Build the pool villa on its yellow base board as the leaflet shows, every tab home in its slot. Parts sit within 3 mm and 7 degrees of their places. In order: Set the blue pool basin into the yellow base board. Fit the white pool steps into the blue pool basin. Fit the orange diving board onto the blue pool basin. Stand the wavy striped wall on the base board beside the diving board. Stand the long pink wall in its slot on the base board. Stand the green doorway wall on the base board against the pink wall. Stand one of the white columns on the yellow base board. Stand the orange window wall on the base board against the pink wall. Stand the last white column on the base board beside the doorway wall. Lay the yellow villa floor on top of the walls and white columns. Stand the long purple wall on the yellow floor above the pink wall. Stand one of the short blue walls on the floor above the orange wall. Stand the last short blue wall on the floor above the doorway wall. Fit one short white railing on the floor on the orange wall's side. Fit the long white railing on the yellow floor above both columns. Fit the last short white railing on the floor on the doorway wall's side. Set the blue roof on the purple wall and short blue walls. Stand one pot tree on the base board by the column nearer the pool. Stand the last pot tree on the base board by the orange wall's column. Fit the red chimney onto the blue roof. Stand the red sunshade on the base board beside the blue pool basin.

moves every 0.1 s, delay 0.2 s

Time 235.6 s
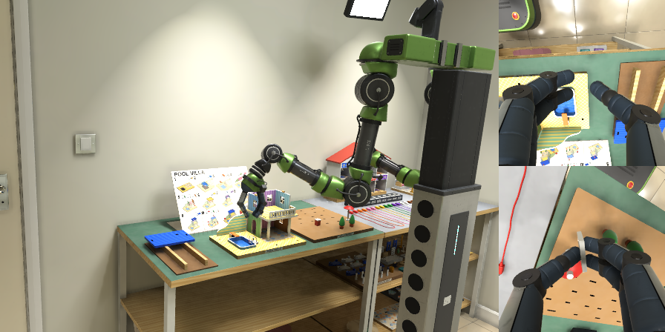C511 R651628758494599489452487413000t500492645i512508646m488508646e704590688 L505616628500600500409500459018t500518646i512483647m488483647e602590630

R542479515500527499500
R542479515500527499500
R540480514500526499500
R530486510500519500500
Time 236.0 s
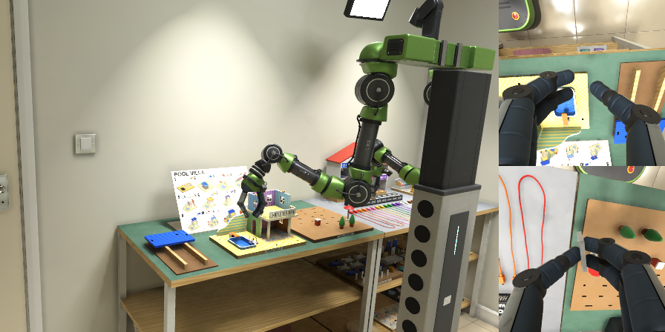C511 R663622762491599491430487430000t500492645i512508646m488508646e704590687 L505616628500600500409500459018t500518646i512483647m488483647e602590630

hold
R508497502500505500500
hold
R501499500500501499500
